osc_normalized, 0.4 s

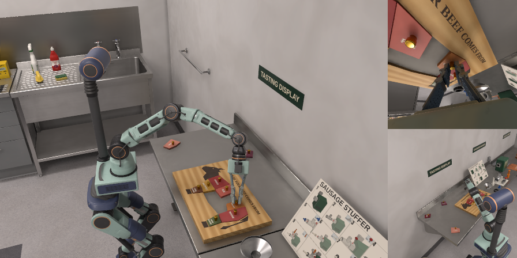R 548 -410 59, -16 -48 -86, 94 -34 1, 15. Base. Camera 155 -1556 1142, 15 85 -50, 98 -19 -2

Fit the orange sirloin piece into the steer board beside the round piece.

[-0.002, 0.001, -0.005, 0.000, 0.000, 0.000, 0.51, 0.000, 0.000, 0.000]
